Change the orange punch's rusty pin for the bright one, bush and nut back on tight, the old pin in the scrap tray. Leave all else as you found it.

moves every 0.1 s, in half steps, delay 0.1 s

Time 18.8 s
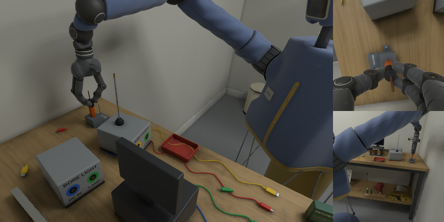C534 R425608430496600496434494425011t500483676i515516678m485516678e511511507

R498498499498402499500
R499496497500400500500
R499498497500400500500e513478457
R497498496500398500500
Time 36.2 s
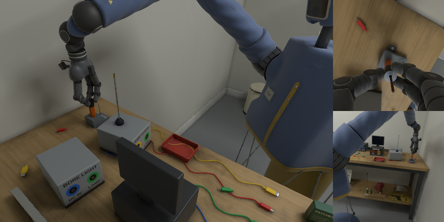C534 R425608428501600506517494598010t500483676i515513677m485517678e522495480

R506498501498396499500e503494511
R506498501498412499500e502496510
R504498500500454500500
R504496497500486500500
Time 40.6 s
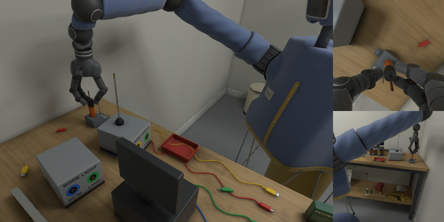C534 R425607429494600501401494510019t500479676i515521678m485520678e507519506

Rt500504500i500496500m500498500
Rt500499500i500496500m500500499
Ri500496500
Rt500505498i500498499m500495498
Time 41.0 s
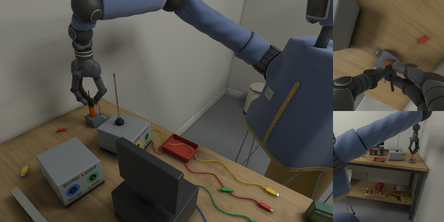C534 R426607429495600501401494514014t500481677i515517678m485518678e507519505

Rt500511496i500496498m500492498
R503496499500478500500t500508498i500499499m500494499e506488496
R502496501500438500500t500507498i500497499m500494499
R504496502500410500500t500508497i500495498m500493498e512480506
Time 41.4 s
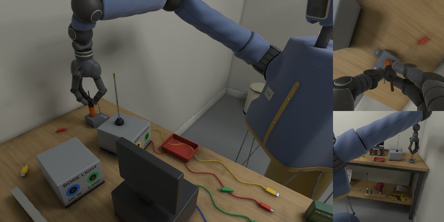C534 R425608429495600501400495508011t500483676i515516678m485517678e508517505

R503498504498404499500t500509496i500494498m500491497
R501498503498402499500t500511495i500492497m500490496e509484500
R499498502498402499500t500512495m500489496
R500496500500402500500i500492497
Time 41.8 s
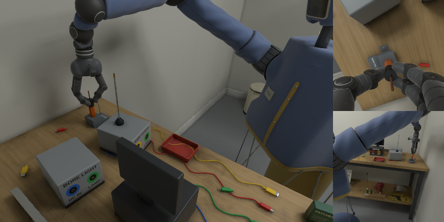C534 R425608430495600496419494441010t500483676i515516677m485516678e511512507

R498496499500402500500e509482478
R498496499500400500500
R499496497500400500500e512478463
R499498497500400500500
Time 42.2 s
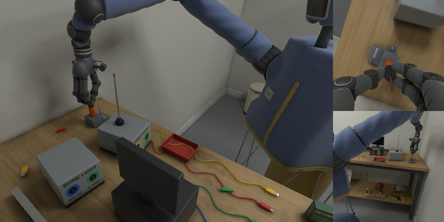C534 R425607430499600494481494402010t500483676i515515677m485516678e513507504

R497496496500398500500e513476453
R497496496500394500500
R498496495500394500500
R500496496500396500500e517478441
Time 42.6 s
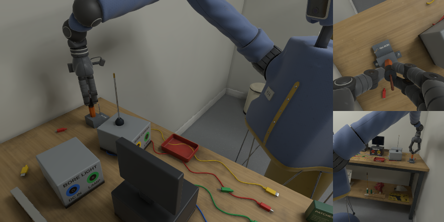C534 R424607430503600495554494416010t500483676i515515677m485516678e517501495

R500496496500406500500
R501496494500410500500e502500461
R503498495500412500500e492514476
R502498496498412499500e491514478
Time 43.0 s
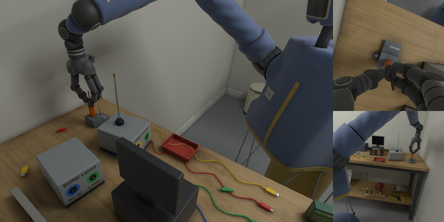C534 R424607429506600499596494474010t500483676i515515677m485516678e521497485

R503496495500412500500e493512478
R505496496500410500500e493510478
R505496494500410500500e497506480
R505496494500408500500e498504483
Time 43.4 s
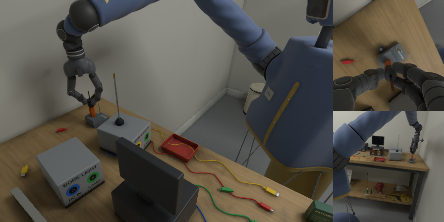C534 R424607429506600502592494539010t500483676i515515677m485516678e521497481

R506496496500404500500e500502487
R506498496500402500500e500500491
R506498496500400500500e502498496
R505496498500396500500e502496501
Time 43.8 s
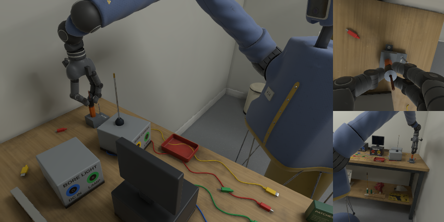C534 R424607428503600505544494590010t500483676i515515677m485516678e522496480

R507496499500396500500e504496506
R507496499500398500500m500488495e504494509
R506496501498398499500e503494513
R506498501499396497500e502494514
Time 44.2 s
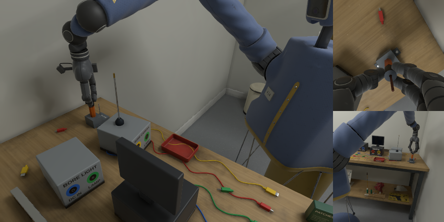C534 R425607428498600506468494595010t500483676i515515677m485516678e524493481

R504496500500406500500e502496514
R504488500500444500500
R503478499
R501470498
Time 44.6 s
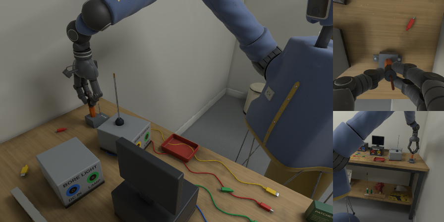C534 R426607428495600504419494558010t500483676i515515677m485516678e526491484

R503472499
R503482499e496506500
hold
hold
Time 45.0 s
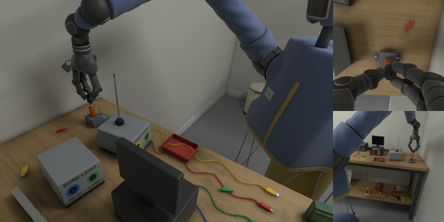C534 R426602428495600503418494557010t500483676i515516677m485515677e527489484

Rm500491497
hold
R504492497
R503482499
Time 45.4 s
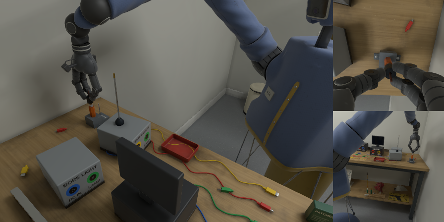C534 R425602428496600503418494557010t500483676i515516678m485514677e527489484

R504466500
R504446500e508492493
R504432502e511490492
R505436512e512490499
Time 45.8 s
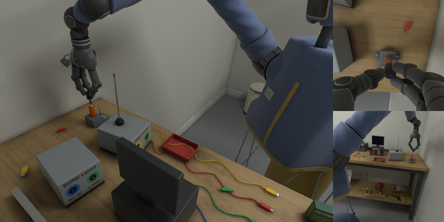C534 R426596429495600503418494557010t500483676i515516678m485514677e529487484

R509452531e510490516
R514482561500500500500
R520514583
R522544588
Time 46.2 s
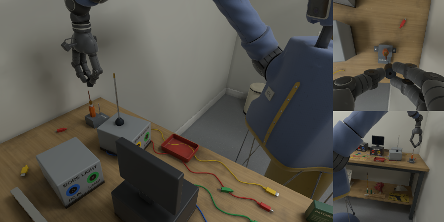C534 R427586436495600503418494557010t500483676i515516678m485514677e533483490

R520558575498500499500
R516576556t500509496i500493497m500492497e475534570
R512586538t500511496i500492497m500491497e459554567
R507594517t500507498i500494498m500494498e448566552
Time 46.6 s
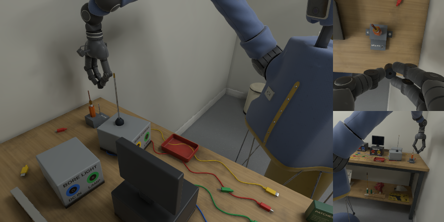C534 R431599453495600502418495557010t500483676i515516678m485514677e532485507

R504594505e444574543
R505586498t500508497e451566529
R503570499
R504546497
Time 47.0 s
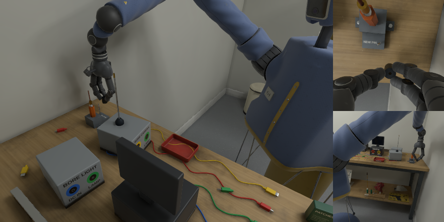C534 R431620455496600502418495557011t500483676i515516678m485514677e522499517

R504530497t500510496i500492497m500492497
R504518497t500509497i500493498m500493498
R503514499t500506498i500496498m500496498
Rt500502500i500499500m500499500
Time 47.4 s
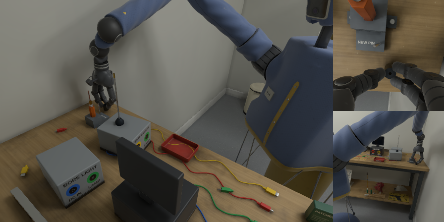C534 R432629455496600502418495558010t500483676i515516678m485514677e519503518

Rt500499500i500501500m500501500
Rt500497500i500502500m500502500
Rt500496500i500503500m500503500
Rt500495500i500504500m500505500
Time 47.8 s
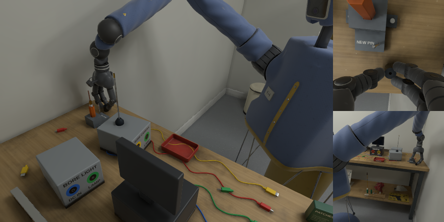C534 R432630455496600502418495558014t500481677i515518678m485516678e518504519

Rt500494500i500507500m500508500
Ri500505500
Ri500503500
hold
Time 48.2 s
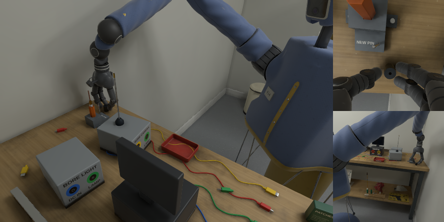C534 R432630455496600502418495558026t500475677i515524678m485523678e518504519

hold
hold
R501484498t500499500i500501500m500501500
R501468498t500501500i500500501
R503444495500502500500t500504499i500498500m500498500
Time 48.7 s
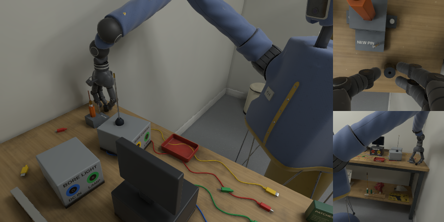C534 R431628455496600502418495558029t500474677i515525678m485525678e519503519

R503424490500508500500t500501500i500499500m500498500
R502410479501518503500
R499404468501528503500
R496402464501534503500
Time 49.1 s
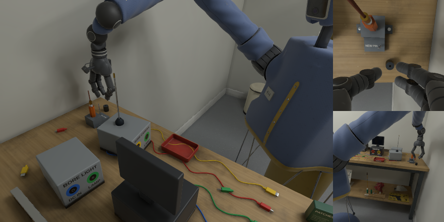C534 R431612452495600502424494565026t500475677i515524678m485523678e523497517

R498408461501534503500
R493416447501536503500
R488432431501536503500t500501500i500499500
R484460418501534503500t500504499i500497499m500498500
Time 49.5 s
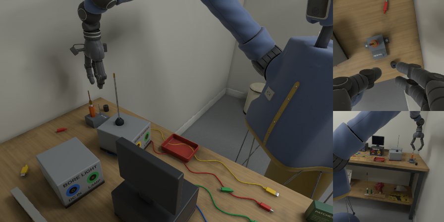C534 R430593443494600503444494583026t500475677i515524678m485523678e526491507

R482492421501530503500t500501500i500499500m500501500
R489532452501518503500m500499500
R498558483
R502556501
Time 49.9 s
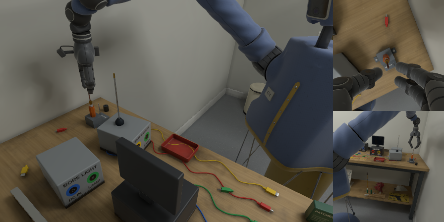C534 R426595429493600506460492591024t500477676i515523678m485523678e522494492

R504538500
R505516496
hold
hold
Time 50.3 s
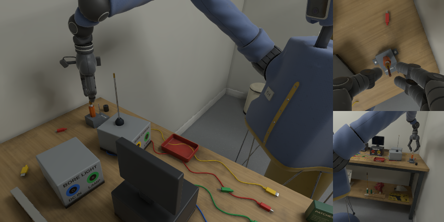C534 R427602429493600505460492591024t500476677i515523678m485522678e519498495

hold
hold
hold
R503510499t500501500i500499500
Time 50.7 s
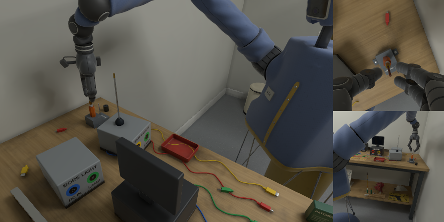C534 R427602430493600505460492591024t500476677i515523678m485522678e519498495

R502522501t500504499i500497499m500498500
R502530501t500501500i500499500m500501500
R503526499t500503499i500497499m500498500
R503516499t500500501i500498500
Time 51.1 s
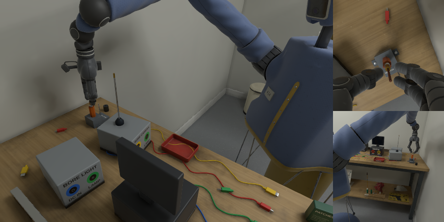C534 R426607430493600505460492591021t500479676i515521678m485522678e518500496

Rt500502500i500499500m500499500
Rt500504499i500497499m500497499
Rt500501500i500500501m500499500
Rt500503499i500498500m500497500
Rt500503501i500497501m500497501
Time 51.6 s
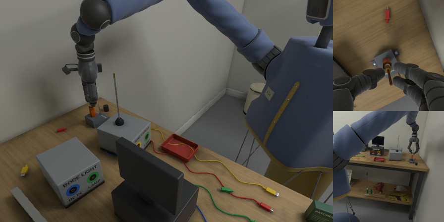C534 R427609430493600505460492591016t500481676i515519678m485519677e517501497

Ri500495500m500496501
Rt500503501m500496500
Rt500505500i500495500m500495500
Rt500505500i500495500m500495500
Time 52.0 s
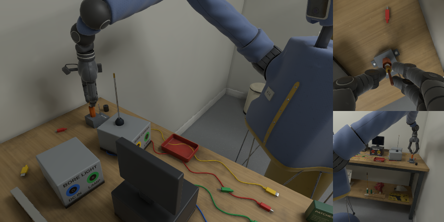C534 R426609430493600505460493591008t500485677i515515678m485515678e517501497

Rt500502500i500495500m500495500
Rt500499500i500500499m500495500
Rt500502499i500498499m500499500
Rt500506498i500497499m500499499
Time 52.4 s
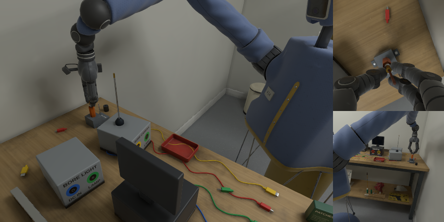C534 R427609430493600505460493591003t500486677i515513678m485510678e517501497

Rt500509497i500494498m500497498
Rt500507497
Ri500493498
Rt500505498
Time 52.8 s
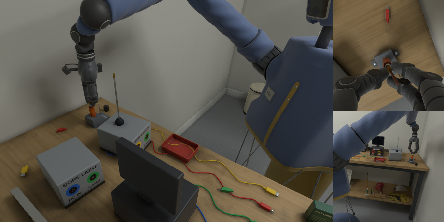C534 R427609430493600505460493591000t500489676i515513678m485507677e517501497

hold
Ri500493497
R503494499t500503499i500494498m500501501
R503482499t500502499i500495498m500502501
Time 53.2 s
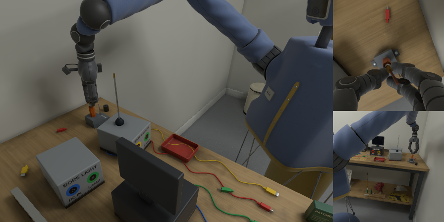C534 R427609430493600505460493591000t500489676i515513679m485507676e517501497

R502466496
R502448496
R503438499
R504434502
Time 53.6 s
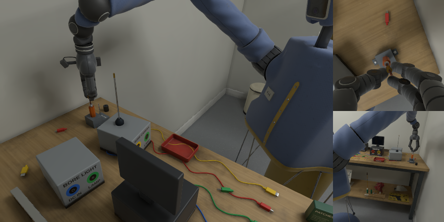C534 R426601430493600505460493591000t500488677i515513678m485508677e519499495

R507438508
R517462536
R527490561
R525528560
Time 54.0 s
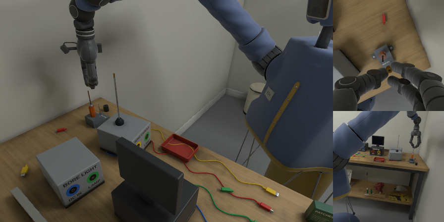C534 R429591435493600505460492591000t500488677i515513678m485508677e524493497

R517558536e487520543
R509578514
R504580500
R504564497
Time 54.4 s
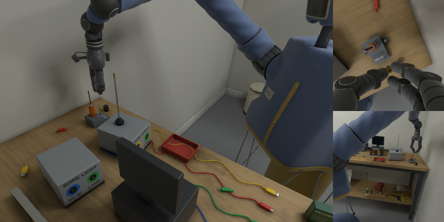C534 R432604442493600505460492591000t500488677i515513678m485508677e523495508

R504540500
R504516500
hold
R502496496
